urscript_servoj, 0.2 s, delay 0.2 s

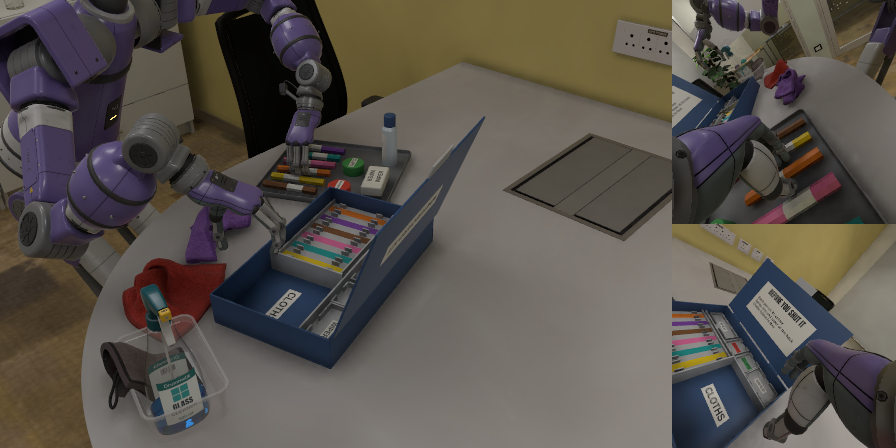R joints 52 42 9 110 53 -93 -4, 523 -346 213, 8 2 -100, 96 26 8, 72, tips 15 3 124, 21 90 126, 4 91 125, -13 91 121. L joints 107 70 -114 109 119 -36 -75, 381 212 24, 1 -5 -100, -5 100 -5, 26, tips 15 -26 125, 21 -68 125, 4 -68 125, -13 -68 122. Torso joints 398. Base. Camera 966 -1146 847, -28 78 -56, 95 32 -4
servoj([0.9140, 0.7299, 0.1652, 1.9181, 0.9169, -1.6166, -0.0785]) # right
rq_move(64) # right
set_thumb([0.015, 0.003, 0.124]) # right
set_index([0.021, 0.090, 0.126]) # right
set_middle([0.004, 0.091, 0.125]) # right
set_ring([-0.013, 0.091, 0.121]) # right
servoj([1.8726, 1.2188, -1.9974, 1.9025, 2.0789, -0.6342, -1.3163]) # left
rq_move(185) # left
set_thumb([0.015, -0.026, 0.125]) # left
set_index([0.021, -0.068, 0.125]) # left
set_middle([0.004, -0.068, 0.125]) # left
set_ring([-0.013, -0.068, 0.122]) # left
set_torso([0.398])
set_base([0.000, 0.000, 0.0000])

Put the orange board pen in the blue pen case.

set_middle([0.004, 0.090, 0.125]) # right
servoj([1.7481, 1.2389, -1.8979, 1.8224, 2.3233, -0.6681, -1.5898]) # left
rq_move(189) # left
set_thumb([0.015, -0.027, 0.125]) # left
set_index([0.021, -0.067, 0.125]) # left
set_middle([0.004, -0.067, 0.125]) # left
set_ring([-0.013, -0.067, 0.122]) # left
set_base([0.000, 0.000, -0.0002])
